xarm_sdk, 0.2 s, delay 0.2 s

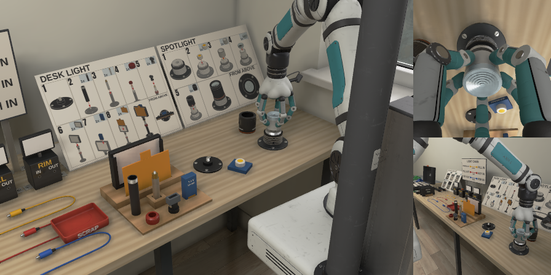R 584 -220 87, 0 0 -100, -61 79 0, 42, tips 0 -29 146, 27 -8 146, 17 23 146, -17 23 146, -27 -9 146. Base. Camera -424 683 753, 74 -47 -48, -55 -84 -2
arm.set_servo_cartesian([584.0, -220.3, 87.1, 179.8, -0.2, -142.4])
arm.set_gripper_position(224)
arm.move_thumb(0.0, -29.0, 146.1)
arm.move_index(27.2, -8.5, 146.3)
arm.move_middle(17.0, 23.1, 146.0)
arm.move_ring(-17.0, 23.4, 145.9)
arm.move_little(-26.9, -8.7, 145.8)
base.move(0.0, 0.0, 0.0)

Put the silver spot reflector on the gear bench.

arm.set_servo_cartesian([599.6, -191.2, 137.3, 179.8, -0.2, -142.4])
arm.set_gripper_position(145)
arm.move_thumb(0.0, -16.4, 140.3)
arm.move_index(7.3, -2.6, 136.3)
arm.move_middle(5.9, 7.4, 137.1)
arm.move_ring(-5.1, 7.6, 137.1)
arm.move_little(-8.2, -2.8, 137.0)
base.move(0.1, 0.0, 0.0)
